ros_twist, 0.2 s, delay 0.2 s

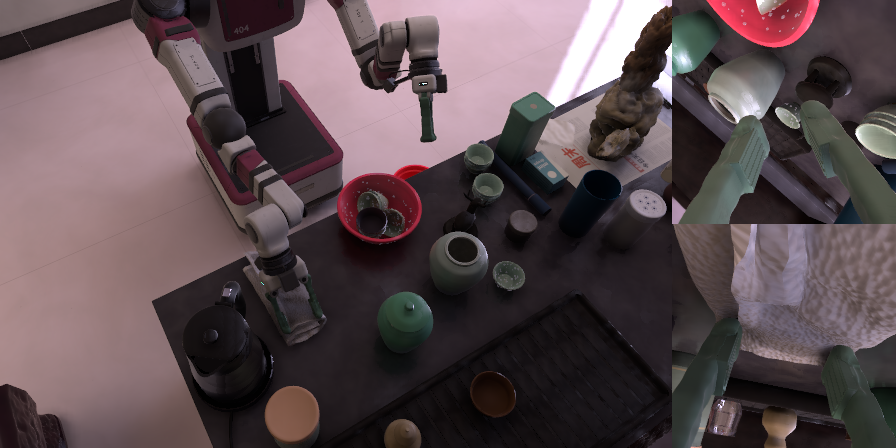R 717 -229 30, 63 -2 -78, 3 100 0, 55. L 547 182 186, 67 -28 -68, -46 56 -69, 24. Camera 1111 -378 1021, -47 28 -84, 50 86 0

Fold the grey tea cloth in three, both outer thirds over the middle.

right_twist: {linear: {x: -0.001, y: 0.002, z: -0.001}, angular: {x: 0.00, y: 0.00, z: 0.00}}
right_gripper: {position: 0.055}
left_twist: {linear: {x: 0.000, y: 0.000, z: 0.000}, angular: {x: 0.00, y: 0.00, z: 0.00}}
left_gripper: {position: 0.024}
